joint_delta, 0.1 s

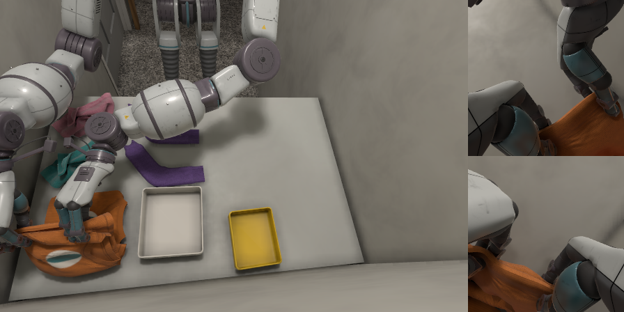R joints 32 19 9 95 17 -58 -2, 805 -434 161, 38 -5 -92, 92 -9 39, 1, tips 22 44 154, 32 65 155, 6 65 156. L joints 68 -1 -86 71 -33 -61 95, 811 -310 167, 74 -14 -66, -64 14 -75, 2, tips 22 -41 154, 31 -65 155, 5 -62 155. Torso joints 548. Base. Camera 933 -42 822, -40 18 -90, 14 98 13

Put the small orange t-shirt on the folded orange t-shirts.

R489501503510502500501499t503530488i497481491m501489494 L493502498509494493500498t502470489i498519491m502511494
